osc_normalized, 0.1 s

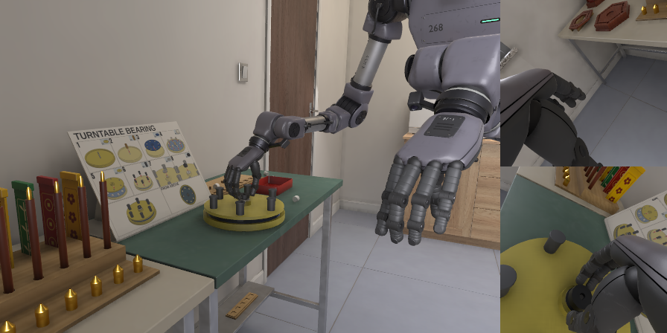R 420 -411 74, -1 1 -100, 100 -6 -1, 36, tips 15 22 124, 23 72 126, 5 73 125, -13 73 122, -34 73 109. L 602 194 204, 0 0 -100, -100 0 0, 96, tips 15 12 123, 26 -105 124, 5 -106 125, -16 -106 122, -40 -102 103. Base. Camera 1047 419 360, -60 -78 -19, -79 61 1

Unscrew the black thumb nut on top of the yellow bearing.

[0.005, 0.001, 0.000, -0.003, 0.001, -0.348, 0.25, 0.000, 0.000, 0.000, 0.000, 0.000, 0.000, 0.000, 0.000, 0.000, 0.000, 0.000, 0.000, 0.000, 0.000, 0.000, 0.000, 0.000, 0.000, 0.000, 0.000, 0.000, -1.00, 0.000, 0.000, 0.000, 0.000, 0.000, 0.000, 0.000, 0.000, 0.000, 0.000, 0.000, 0.000, 0.000, 0.000, 0.000, 0.000, 0.000, 0.000]
